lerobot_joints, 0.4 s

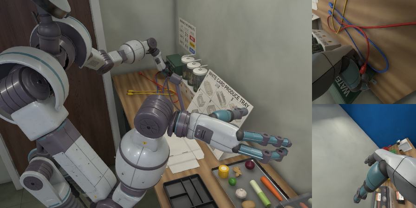R joints 40 9 21 135 6 -83 80, 665 -403 1324, 91 35 -21, 35 -93 -2, 119, tips 21 -14 152, 30 130 154, 6 130 155. L joints 18 54 31 50 68 -71 -154, 477 986 839, 54 55 -64, -19 82 54, 18, tips 26 -31 133, 25 -84 135, 9 -54 87. Torso joints 538. Base. Camera 446 -931 1730, -3 85 -53, 100 0 -6
{"right_j1.pos": 39.7, "right_j2.pos": 8.6, "right_j3.pos": 21.0, "right_j4.pos": 134.8, "right_j5.pos": 5.5, "right_j6.pos": -82.5, "right_j7.pos": 80.0, "right_grip.pos": 100, "right_thumb_x.pos": 21.3, "right_thumb_y.pos": -13.6, "right_thumb_z.pos": 151.9, "right_index_x.pos": 29.9, "right_index_y.pos": 129.6, "right_index_z.pos": 153.6, "right_middle_x.pos": 5.8, "right_middle_y.pos": 130.3, "right_middle_z.pos": 154.5, "left_j1.pos": 18.0, "left_j2.pos": 53.9, "left_j3.pos": 30.9, "left_j4.pos": 50.3, "left_j5.pos": 68.4, "left_j6.pos": -71.1, "left_j7.pos": -154.1, "left_grip.pos": 15, "left_thumb_x.pos": 26.5, "left_thumb_y.pos": -30.6, "left_thumb_z.pos": 133.2, "left_index_x.pos": 25.5, "left_index_y.pos": -84.0, "left_index_z.pos": 135.2, "left_middle_x.pos": 8.8, "left_middle_y.pos": -54.0, "left_middle_z.pos": 87.4, "t1.pos": 538.3, "forward.pos": 0.0, "left.pos": 0.0, "turn_left.pos": 0.0}

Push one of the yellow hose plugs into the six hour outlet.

{"right_j1.pos": 39.7, "right_j2.pos": 8.6, "right_j3.pos": 21.1, "right_j4.pos": 134.8, "right_j5.pos": 5.6, "right_j6.pos": -82.6, "right_j7.pos": 80.0, "right_grip.pos": 100, "right_thumb_x.pos": 21.2, "right_thumb_y.pos": -13.5, "right_thumb_z.pos": 151.9, "right_index_x.pos": 30.0, "right_index_y.pos": 129.5, "right_index_z.pos": 153.6, "right_middle_x.pos": 5.7, "right_middle_y.pos": 130.2, "right_middle_z.pos": 154.5, "left_j1.pos": 15.2, "left_j2.pos": 54.2, "left_j3.pos": 32.9, "left_j4.pos": 54.0, "left_j5.pos": 68.7, "left_j6.pos": -72.4, "left_j7.pos": -151.7, "left_grip.pos": 17, "left_thumb_x.pos": 22.1, "left_thumb_y.pos": -27.7, "left_thumb_z.pos": 133.0, "left_index_x.pos": 25.3, "left_index_y.pos": -84.1, "left_index_z.pos": 135.1, "left_middle_x.pos": 8.8, "left_middle_y.pos": -53.8, "left_middle_z.pos": 92.7, "t1.pos": 538.4, "forward.pos": 0.0, "left.pos": 0.0, "turn_left.pos": 0.0}
